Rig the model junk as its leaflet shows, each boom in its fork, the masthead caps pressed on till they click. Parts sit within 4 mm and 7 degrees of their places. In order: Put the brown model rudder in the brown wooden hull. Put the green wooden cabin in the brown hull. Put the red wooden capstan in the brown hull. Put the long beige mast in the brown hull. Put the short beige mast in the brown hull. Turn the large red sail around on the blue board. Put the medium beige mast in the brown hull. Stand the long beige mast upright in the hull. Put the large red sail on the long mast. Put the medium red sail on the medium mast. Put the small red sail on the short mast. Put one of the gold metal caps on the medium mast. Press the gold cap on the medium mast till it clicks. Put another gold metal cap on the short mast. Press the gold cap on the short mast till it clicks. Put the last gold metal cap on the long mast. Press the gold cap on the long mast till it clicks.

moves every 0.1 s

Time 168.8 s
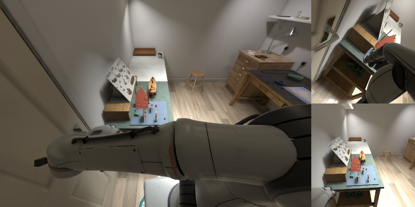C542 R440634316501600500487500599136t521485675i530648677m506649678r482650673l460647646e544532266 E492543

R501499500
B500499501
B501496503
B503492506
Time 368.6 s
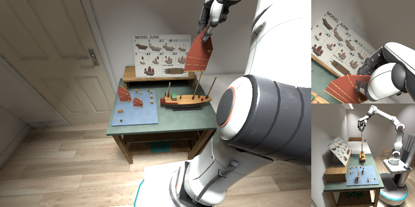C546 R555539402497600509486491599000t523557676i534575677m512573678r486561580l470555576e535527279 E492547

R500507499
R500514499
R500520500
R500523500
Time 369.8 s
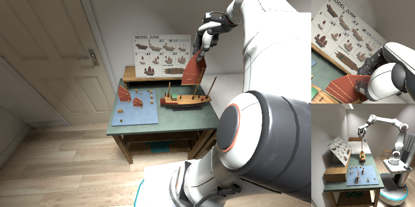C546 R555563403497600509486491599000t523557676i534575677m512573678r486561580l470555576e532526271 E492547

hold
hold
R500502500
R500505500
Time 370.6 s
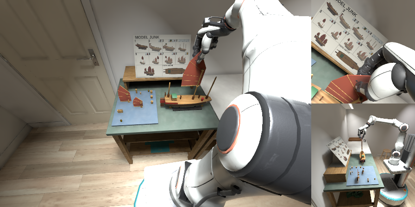C546 R556566403497600509486491599000t523557676i534575677m512573678r486561580l470555576e532526270 E492547

R500504500
R500504500
hold
hold
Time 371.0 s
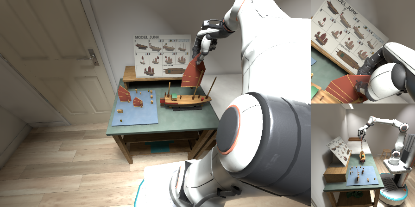C546 R556568403497600509486491599000t523557676i534575677m512573678r486561580l470555576e532526270 E492547

R500499499
hold
hold
R500508499
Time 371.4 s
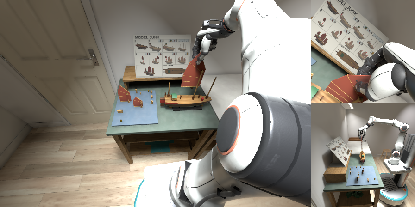C546 R556568403497600509486491599000t523557676i534575677m512573678r486561580l470555576e532526270 E492547

R500517499
R500522500
R500524500
R500525499
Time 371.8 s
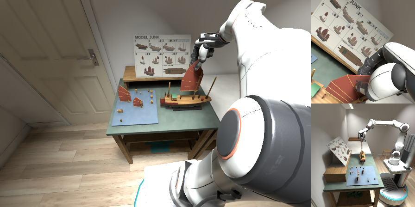C546 R555578403497600508486491599000t523557676i534575677m512573678r486561580l470555576e531526269 E492547

R501524499
R501520499
R500516499
R500511499
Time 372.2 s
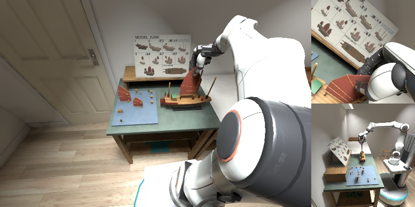C546 R556587402497600508486491599000t523557676i534575677m512573678r486561580l470555576e531526268 E492547

R500508500
R500505500
hold
hold
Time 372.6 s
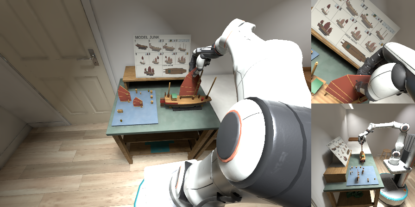C545 R556588403497600509486491599000t523557676i534575677m512573678r486561580l470555576e531526268 E492547

R500501499499500500500t501515495i498494498m498492496l500499501
Rt500501500i500499500m500499500r500500499l500500501
Rt500499500i500501500m500501500r500500499l500501500
Rt500499500i500502500m500502500r500499500l501501500
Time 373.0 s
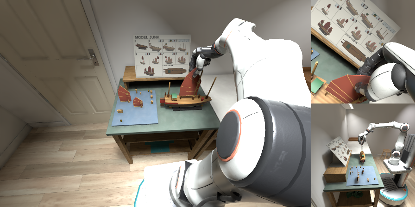C545 R556588402497600508486492599000t523554677i534576677m513574678r486561579l469555576e531526268 E492547

Rt500499499i500502499m500502499r500500501
Rt500498500i500503500m500503500r500501500
Rt499491500i500509501m500512500r500499505l501500502
Rt499489500i501511501m499513500r500499505l500501504
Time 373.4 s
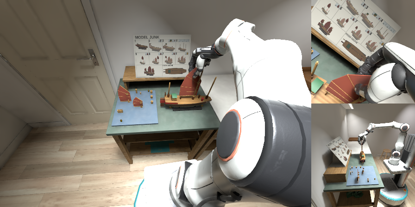C546 R556589402497600508486492599012t523549676i534583678m513582678r486560582l470555578e531526268 E492547

Rt499492500i500508500m497510500r500495507l501500505
Rt499497500i500504500r500496506l500501504
Rr500497505l501500503
Rl501500503
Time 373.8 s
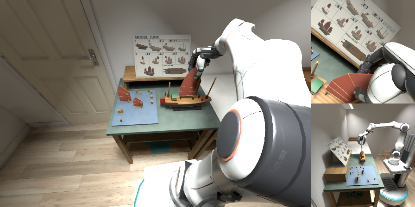C546 R556589402497600508486492599024t522544676i534589678m510589678r486555590l470555583e531526268 E492547

Rm499500500r500501502
Rr500501502l500500501
Rr500501502
Rr500501502
hold
R500494500
